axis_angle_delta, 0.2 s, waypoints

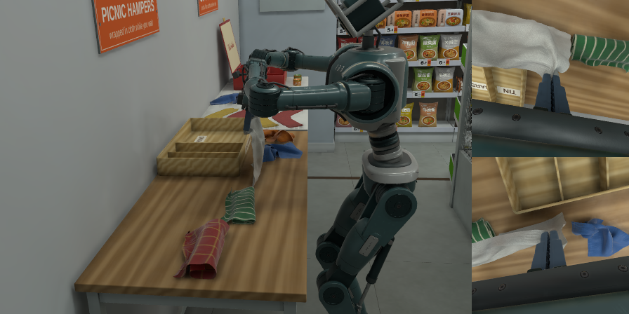R 431 -135 222, 18 1 -98, 0 -100 -1, 2. L 431 39 218, 19 0 -98, 1 100 0, 2. Base. Camera 226 1697 706, 14 -93 -34, -99 -13 -4

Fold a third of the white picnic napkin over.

right position: -1.8 -0.1 -1.5; rotation: -0.24 0.97 0.00 1.4; gripper: 0.0
left position: -1.8 0.0 -1.5; rotation: -0.04 1.00 0.00 1.8; gripper: 0.5
base: 0.0 0.0 0.0
